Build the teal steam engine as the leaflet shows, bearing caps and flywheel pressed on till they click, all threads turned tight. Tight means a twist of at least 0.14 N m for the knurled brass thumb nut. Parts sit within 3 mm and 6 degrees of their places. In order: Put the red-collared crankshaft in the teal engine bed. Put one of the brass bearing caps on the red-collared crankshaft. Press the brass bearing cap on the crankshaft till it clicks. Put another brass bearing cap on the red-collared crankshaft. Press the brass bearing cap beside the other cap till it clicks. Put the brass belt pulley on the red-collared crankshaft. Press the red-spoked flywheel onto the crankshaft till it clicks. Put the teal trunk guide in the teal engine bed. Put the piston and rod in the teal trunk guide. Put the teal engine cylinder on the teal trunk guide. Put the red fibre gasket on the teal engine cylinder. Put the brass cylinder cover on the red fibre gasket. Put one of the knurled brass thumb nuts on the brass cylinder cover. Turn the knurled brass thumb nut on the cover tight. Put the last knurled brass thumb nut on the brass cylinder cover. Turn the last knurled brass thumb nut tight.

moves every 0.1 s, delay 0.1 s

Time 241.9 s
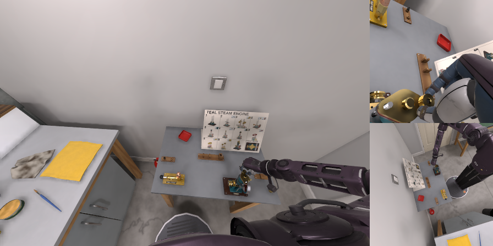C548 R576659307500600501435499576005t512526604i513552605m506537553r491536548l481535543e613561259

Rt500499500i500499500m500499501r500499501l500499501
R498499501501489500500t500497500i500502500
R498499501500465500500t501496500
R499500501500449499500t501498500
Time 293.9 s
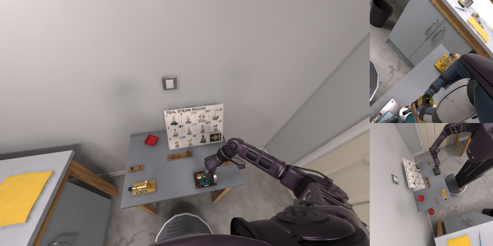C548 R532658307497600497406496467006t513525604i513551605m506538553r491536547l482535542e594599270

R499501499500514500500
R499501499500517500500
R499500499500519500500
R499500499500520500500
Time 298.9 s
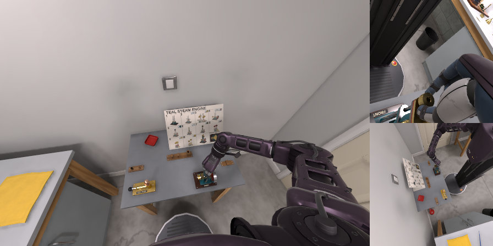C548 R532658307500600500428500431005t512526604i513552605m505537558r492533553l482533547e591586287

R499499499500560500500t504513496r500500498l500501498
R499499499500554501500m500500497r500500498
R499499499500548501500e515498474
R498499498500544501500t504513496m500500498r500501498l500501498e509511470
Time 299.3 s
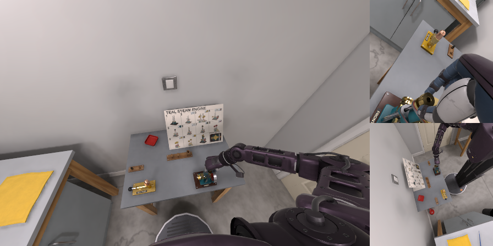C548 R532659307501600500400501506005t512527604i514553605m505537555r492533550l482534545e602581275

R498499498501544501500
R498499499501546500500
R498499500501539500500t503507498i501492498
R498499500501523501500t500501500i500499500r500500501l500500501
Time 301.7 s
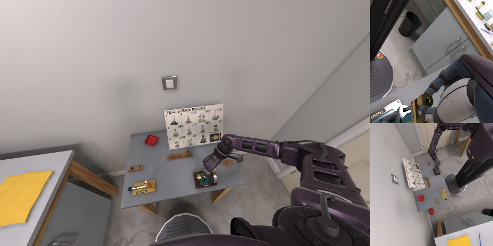C548 R532658307500600500414500450004t510527604i514552605m506537558r492534552l483533547e595582285

R500500499500552500500
R499500498500547501500t505513496m500500498r500500498l500501498e514498476
R498500497500543501500e510510471
R498500497500542501500
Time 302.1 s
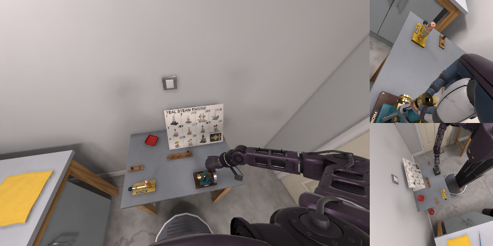C548 R532658307501600500402501519005t512527604i513552605m506537556r492534550l482533545e603579275

R498500498500543500500m500501498r500501498l500501499
R498500498501541500500
R499499499501527501500
R498500499501512501500
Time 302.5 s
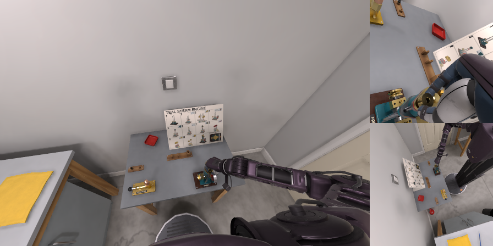C548 R532658307500600499428501569006t512527604i513552605m506538553r492534548l482535543e603587264

R498500499t505513496r499501499
hold
Ri502487495
Rt502506498i501494498
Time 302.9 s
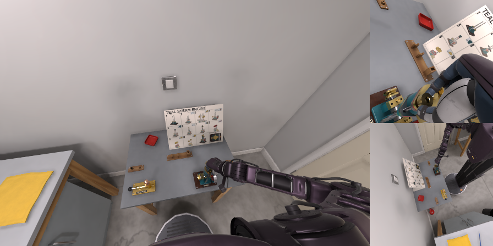C548 R532658307500600500435500576006t512526604i513552605m506538553r491535547l482535543e603589262

R498500499500499500500t499500500i500501500r501499500
R498500498500488500500t500498500i500502500
R498500498500471500500t500497500i500503500
R499500500500460500500i500501500
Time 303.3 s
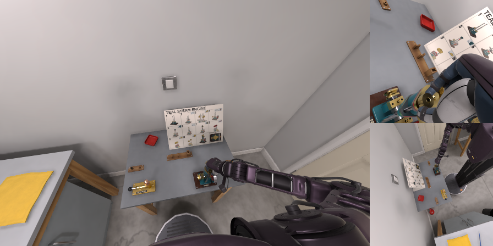C548 R532658307500600500431500572008t511525604i513554605m506538553r492535547l482535543e603588263

R500500502500459500500t500499500
R500499502500461500500t501499500i500501500m500499504r500499502l500499503
R499499501500461500500m500498506r499500504
R499499500500455500500m500499506r499499504
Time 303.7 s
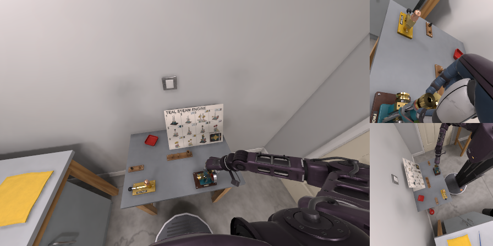C548 R532659307500600500403500526011t512523604i513556605m506538554r492534548l482534544e603580274

R498499499500448500500m500500504l501498503
R497498500500443501500m500501503r500501503
R497499500500441500500t500502500i500497500m499500503r500500504l500500504
R498499500500440500500t500503500i500496500
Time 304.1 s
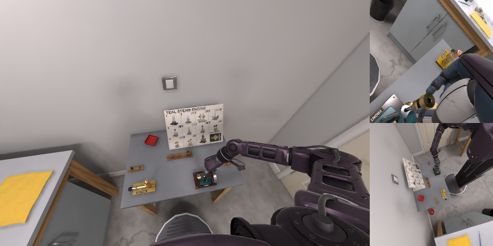C548 R532659307500600501409500458011t513523604i513557605m506537560r492533552l482532548e596582283

R499499499500441499500i500496500r500500502e465500537
R499499500500458499500t500499501i500499500m500500501
R500499500500482498500t500505499i500495498m501500500l501500499e488493515
R500500499500514499500t501510497i502489496m500500497r500500498l501500498
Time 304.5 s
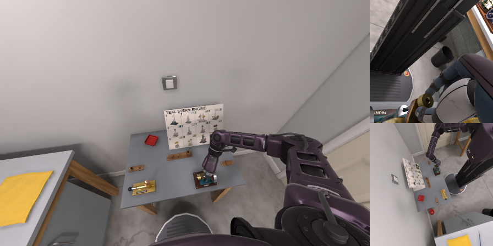C548 R532658307498600501462500408008t513524604i513554606m505536562r492534555l482533550e585583295

R501500499500540499500t500515495i502485495m500500497
R501500499500555500500t501512497i502488497m500500497r500500497l500500498
R500500499500560500500t502513496i502487496m500500497l500500498e532490470
R500500499500558500500r500500498
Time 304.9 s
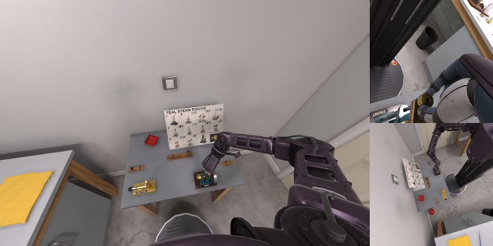C548 R532658307500600500427500431005t511526604i513552605m505537560r492534553l482533548e591582289

R500501499500557500500t504512496i502486495m500500497r500500498l501500498
R500500499500552500500r500500498
R499500498500545501500e514499477
R499500498500540501500m500500498r500500498l500500498e511510472
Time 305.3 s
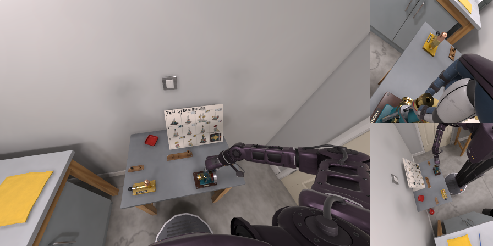C548 R532658307501600500400501502005t512527604i513552605m505537556r492534551l483533546e601577280

R499500498500540501500
R499500498500541500500
R498500498501542500500t503511497i502488496m500500499r500501499
R499500499501532501500t502505499i501494499
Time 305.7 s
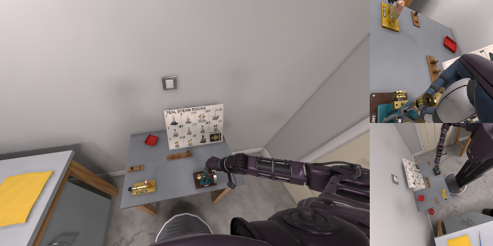C548 R532658307500600499416501555005t512526604i513552605m506537554r492533549l482533544e604583269

Rt500499500i500501500m500500501r500500501
R499500499501492500500t501497500i500502500m500500501
R498501499500471499500
R499500500500460499500i500501500
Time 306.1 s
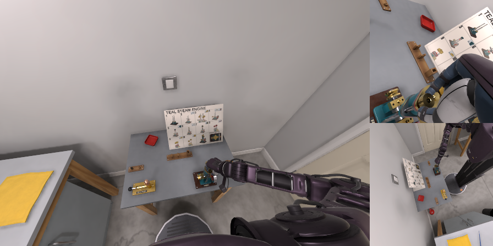C548 R532658307499600500431500572008t511525604i513554605m506537555r492534549l482533544e604587265

R500499501500460500500
R500499501500462500500
R500499501500462500500
R499499500500458500500
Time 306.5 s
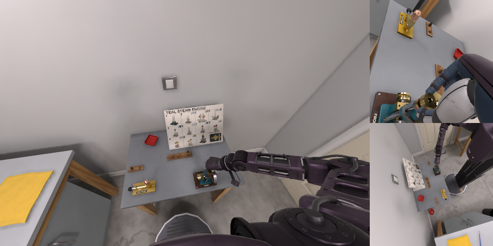C548 R532659307501600500403501526010t512523604i513555605m506537555r492534550l482533544e603579275

R498499500500450501500
R497499499500445501500i500499499
R497499500500443501500i500497500m500500502r500500501l500500502
R498499500500440500500i500497499m500500507r500500506l500500506
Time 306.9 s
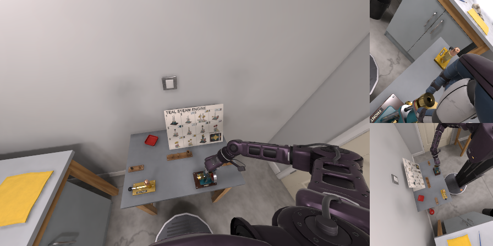C548 R532659307500600501408500462010t512523604i513555605m506537555r492534550l482533544e597580284

R498499499500440499500t501506499i501493498m500500506r500500505l500500505e465504534
R499500499500455499500t500503501i500499500m500500505r500500504l500500504
R500500500500478499500t500499501i500501501
R500500499500508499500t500503499i501496499l500499500
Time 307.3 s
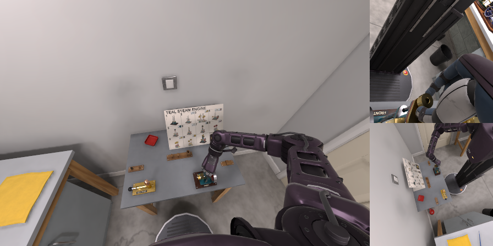C548 R532658307499600500460500408007t513525604i513553605m506536561r492533555l482533550e585583295

R500500499500536499500t501511497i502487497m500500497r500500498l500500498
R500500499500553499500l501500498e531492474
R500500499500560500500t501512497i501488496r500500497l501500498
R500500499500559500500t503513496i502486495m500500497l501500498
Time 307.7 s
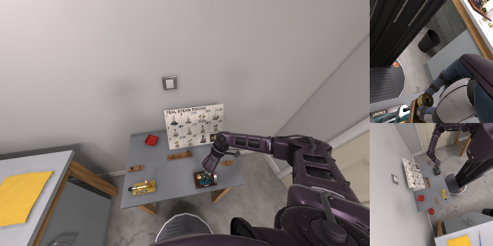C548 R532658307500600500430500429005t512526604i514552605m506536560r492533554l482533549e591582290

R500500499500558500500r500500498
R500500500500553500500m500500497r499500498l500500498
R500500499500546501500m500500497r499500498l500500498
R499500498500541501500e512506474
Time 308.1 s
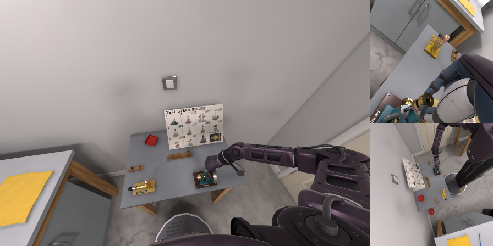C548 R532658307501600500400501499005t512527604i514552605m506537557r492533551l483533546e601578280

R498500498500540501500t503513496m500500498r500500498l500500498
R499500498501541500500e506523465
R499499498501542500500
R499499499501535500500t504513496m500501499r500501499l500501499
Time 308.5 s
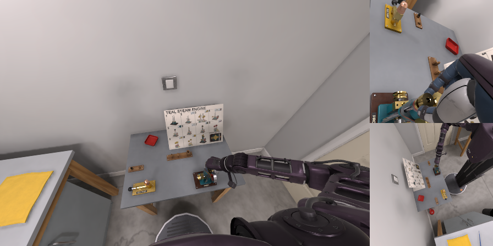C548 R532659307500600499415501552005t511527604i514552605m506537554r492533549l482533544e604583269

R499499500501519501500
hold
R498499499501501500500
Rt504513496r500501499l500501499
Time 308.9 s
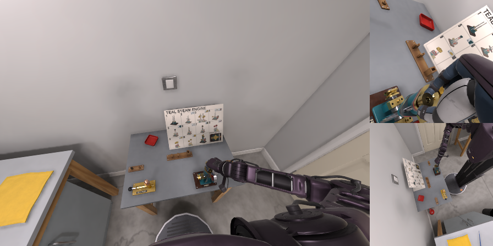C548 R532658307499600500435500576005t512527604i514552605m506538553r492534548l482534543e603588263

hold
hold
hold
Rr500501500
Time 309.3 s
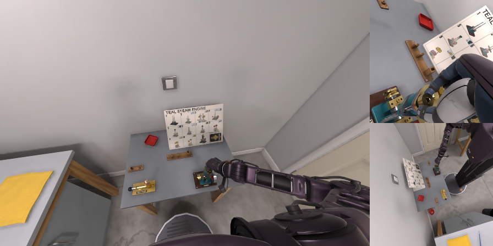C548 R532658307500600501435499576005t512526604i514552605m506538553r492535547l482535543e603589262

Rt503508498i501491497
R499500499t500501500i500498500r499500500
R498500499500493500500t500498500i500502500r500499500
R498500499499478500500t500497500i500504500
R499500499499464499500
R500500501500459500500
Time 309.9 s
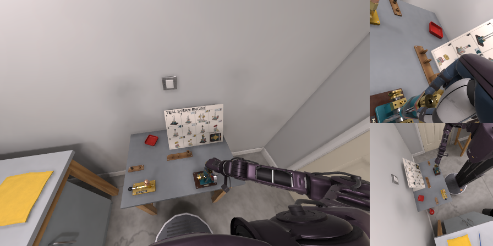C548 R531659307500600500421500562010t512524604i514555606m506538553r492534547l482535542e604587265

R501500502501460500500m500499504r500500503l500500502
R501499502501461500500i499500500m500499506r500499503l500499502
R500499501500458500500t501499500i499500500m499499506r500499506l501498505e489493525
R498499500499452500500m499500505l500499503
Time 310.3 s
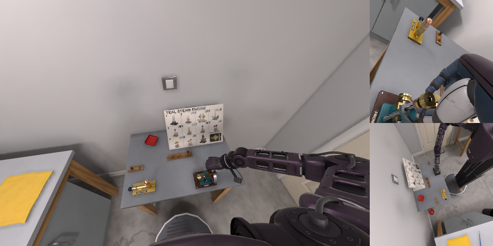C548 R532659307500600501401500510011t512523604i513556606m506536558r492534550l482534544e602579276

R497499500499447500500m500500502
R497499500500443500500m500500502l500500501
R498499500500441500500t500501500i500498499m500500502r500501502l501499503
R499499500500440500500t500505499i500493498m500500501r500501501e466506533
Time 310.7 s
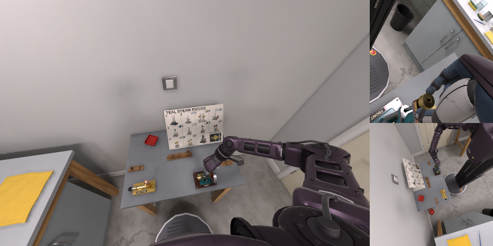C548 R532659307499600501420500440011t513522604i513557606m505536561r492533554l482533547e595581286

R499499500500448499500t500504500i500496500m500501501r500500501
R500499500500470499500t500501500i500499500
R500500499500498498500t500505499i501495499m500500499r500500499l500501499
R501500498500528499500t501512497i502488496m500500497r500500497l500500498e516496488
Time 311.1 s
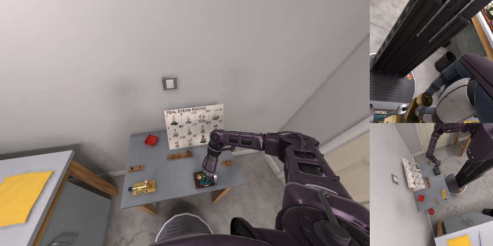C548 R532658307499600500464500407007t513525604i513554605m506537562r492534555l482532550e584583295

R501501499500549499500t501513496i502487496l501500498
R501500499500559500500t502513496m500500497r500500498l501500498
R500500499500560500500m500500497r500500498l501500498
R500500499500557500500r500500498l500500498e526487474
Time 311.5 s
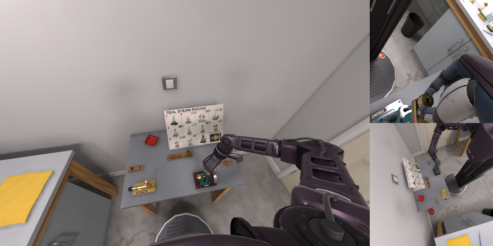C548 R532658307500600501415500448005t511527604i514552605m506537559r492534552l483533547e593581288

R500500499500553500500t504513496i502487495m500500497r500500498l500500498
R500500499500548501500
R499500498500542501500m500500498r499500498l500500498e513505474
R498500498500539501500m500500498l500501498e510516469
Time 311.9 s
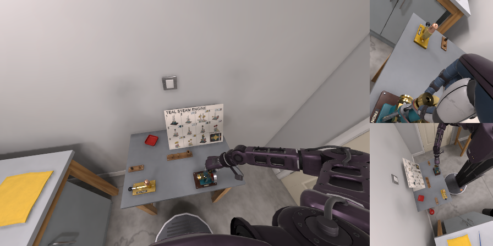C548 R532658307501600500401501516005t512527604i514552605m506537555r492534550l483533545e601577279

R498500498500540501500
R498500498501541500500t505513496m500501498r500501499
R498499499501539500500t504509497i501491497
R499499499501525501500t501503499i500497499m500500501r500500501
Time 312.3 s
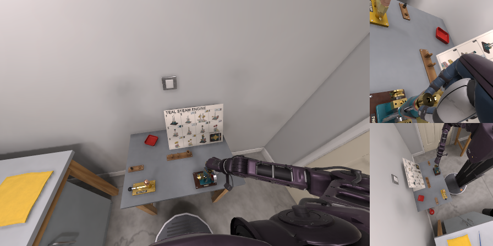C548 R532658307500600500424501565005t511527604i514552605m506537553r492534548l482534544e604584267

R499500499501507501500t500499500i500501500r500499501
R498500499500483500500t500498500i500501500
R498500499500466499500
R499500501500459500500
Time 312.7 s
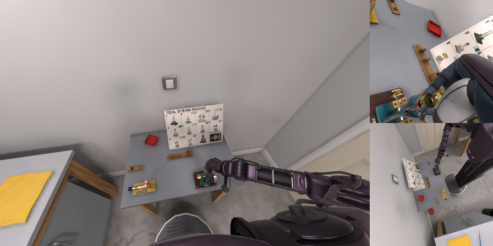C548 R532659307500600500423500564008t511525604i514555605m506537554r492533549l482534544e604586265

R500500501500460500500
R500499502501461500500
R500499501500460500500
R499499500500454500500
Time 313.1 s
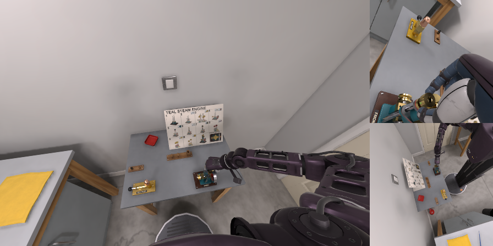C548 R532659307500600501401500514009t511524604i514555605m506537555r492533549l482534544e602578276

R498499499500447500500
R498499499500443501500
R498499500500442500500t501501501i499501500m500499508r500501506l500499507e470509531
R498499500500441500500t502505499i500496499m500499507l500499506
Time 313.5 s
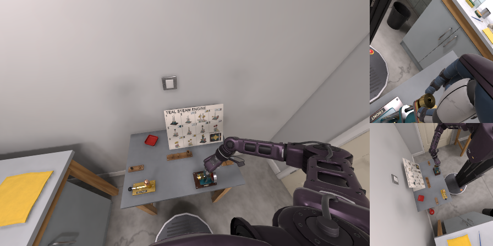C548 R532659307499600501417500444009t511524604i514554605m506537555r492533549l482534544e595581285

R498499500500445499500t502510497i501491497m500500503r500501502l500500503e467502531
R499499500500465499500t502514496i502487496m500500497r500500498l500500498
R499499500500491499500m500500497l501500498
R499500499500523499500t499512496m500500497r500500498l501501498
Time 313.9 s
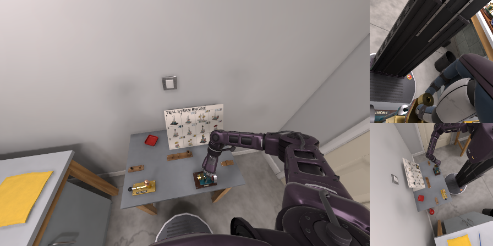C548 R532659307499600500465499406005t514527604i514553604m506536558r492534552l482533547e584583296

R500500499500546499500t499512496i501488496m500500497r500500498l501501498
R500499498500557500500r500500498e533491471
R499499499500559500500m500500497r500500498l500500498
R499500500500557500500
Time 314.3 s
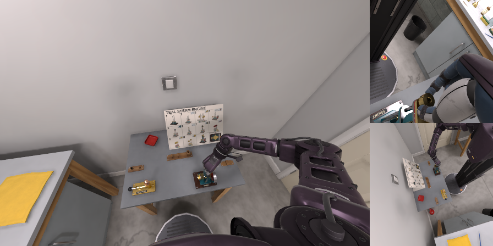C548 R532659307500600500417500444005t512527604i513553604m506536555r492534550l483534545e592581289

R499500500501554500500m500501498r500501498l500500498
R499500499501548500500
R499499499500543501500e513501477
R498499499500539501500e511512471
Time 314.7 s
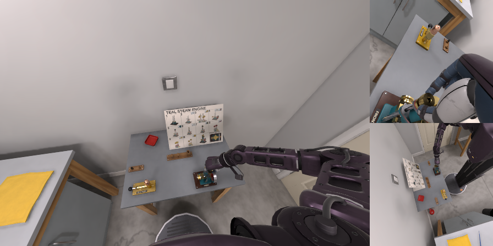C548 R532659307501600500401501513005t512527604i513553604m506537553r492535548l482534543e601578279

R498500499500539501500t502512496m500501500r499501499l500501500
R498500500500541500500
R499499500500541500500
R499499501501529500500
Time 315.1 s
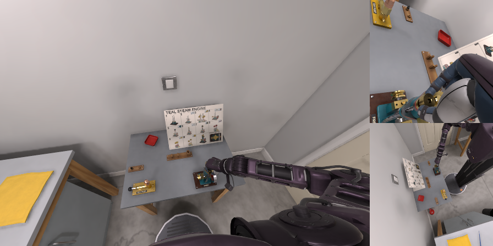C548 R532659307500600499422500563006t512527604i513552604m506538553r491536547l482534543e604584268

R499499501501513500500
hold
hold
hold
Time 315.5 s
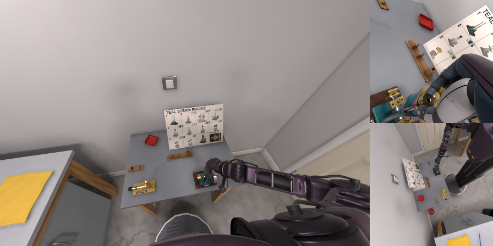C548 R532659307499600500435499576006t512526604i513552604m506538553r491536547l482535543e603588263

hold
R499500500t501507498i501494498
R499500500500497500500t500501500i500499500
R499500499500482499500t500498500i500502500
R499500499500467499500t500499500
R499500500500460500500
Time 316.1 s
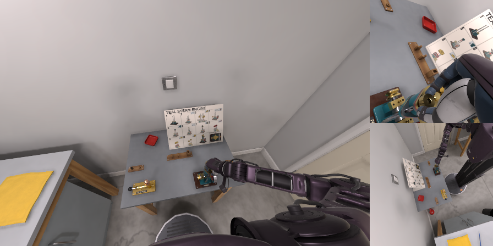C548 R532659307500600500428500570008t512525604i513554605m506538553r491536547l482535543e604587265

R500500501500459500500
R500500501500460500500
R500499501500460500500
R499499500499454500500i500499500
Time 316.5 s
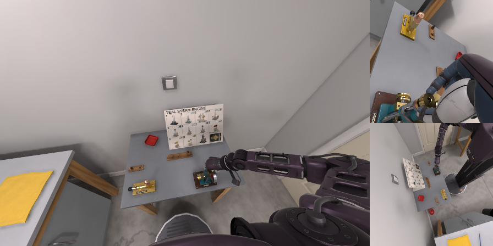C548 R532659307500600501402500521009t512524604i513555604m506538553r491536547l482535543e602579276

R498499499499448500500
R497499499500443500500
R498499499500442500500t500502501i500502501m499498510r500498508l500498507e471509530
R499499499500441500500t501504499i501497499m499498509
